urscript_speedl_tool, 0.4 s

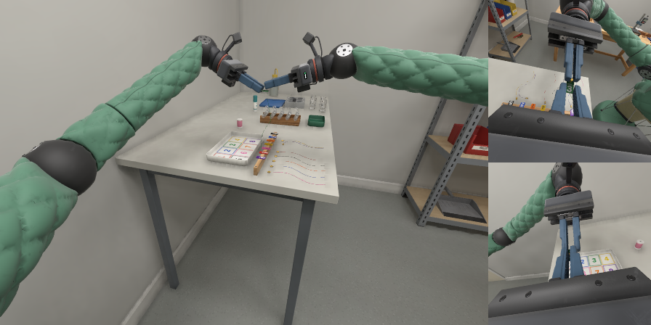R 75 95 682, -92 31 22, 23 0 97, 5. L 45 106 693, 82 47 -32, -35 -2 -94, 14. Camera 344, 0 47 88, 100 0 0

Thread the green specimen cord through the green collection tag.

speedl(in_tool([0.000, 0.000, 0.000, 0.00, 0.00, 0.00]), a=5) # right
rq_move(243) # right
speedl(in_tool([0.004, 0.000, -0.002, 0.01, -0.01, 0.01]), a=5) # left
rq_move(231) # left
